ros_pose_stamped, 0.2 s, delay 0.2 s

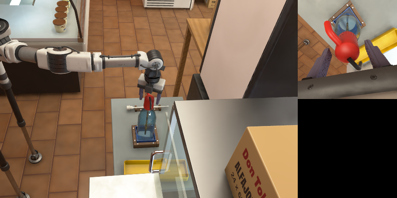R 910 -141 291, 0 0 -100, 95 -32 0, 68. Camera 811 -1041 1196, 8 70 -71, 100 -2 8
pose: {position: {x: 0.9099, y: -0.1410, z: 0.2911}, orientation: {x: -0.814, y: -0.581, z: 0.002, w: 0.000}}
gripper: {position: 0.0680}

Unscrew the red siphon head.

pose: {position: {x: 0.9089, y: -0.1408, z: 0.2771}, orientation: {x: -0.814, y: -0.581, z: 0.003, w: 0.000}}
gripper: {position: 0.0354}
